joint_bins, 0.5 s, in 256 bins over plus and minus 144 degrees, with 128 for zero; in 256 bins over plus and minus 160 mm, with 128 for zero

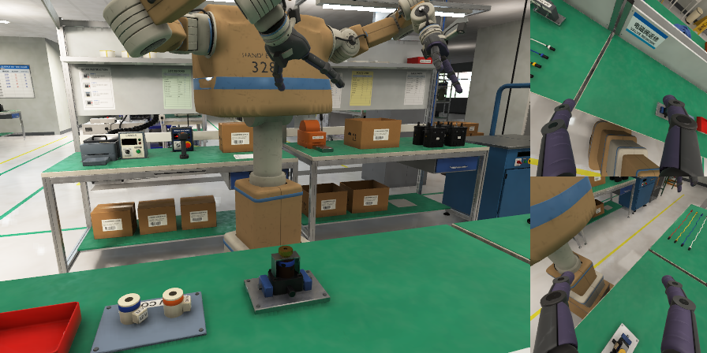R joints 79 33 -55 97 -83 34 135, 328 -70 436, -33 72 -60, 90 44 3, 126, tips 0 -74 146, 0 74 147. L joints 15 107 8 138 -58 6 -106, 370 372 455, 60 -21 -77, 16 -91 37, 126, tips 0 75 146, 0 -74 147. Torso joints 660. Base. Camera 955 -516 419, -85 46 -25, 47 88 0

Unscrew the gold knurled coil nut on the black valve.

132 129 113 126 135 125 131 211 128 140 128 128 116 128 128 128 128 128 128 128 128 255 128 128 128 128 128 128 128 128 128 128
